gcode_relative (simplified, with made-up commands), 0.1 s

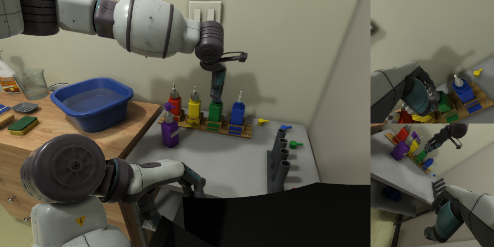R 378 -19 910, 0 -39 -92, 95 -29 12, 50, tips 22 23 154, 30 93 155, 6 93 154. L 860 72 942, 0 1 -100, -98 -21 0, 23, tips 21 -34 153, 30 -80 155, 6 -74 153. Base. Camera 163 -145 1306, 74 37 -57, 44 -90 -2

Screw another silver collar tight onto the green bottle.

T1 G91 G1 X0.0 Y0.0 Z0.0 A0.0 B0.0 C0.0 S49.9
T2 G91 G1 X-0.9 Y-0.2 Z-0.1 A0.0 B-0.1 C-8.8 S8.1
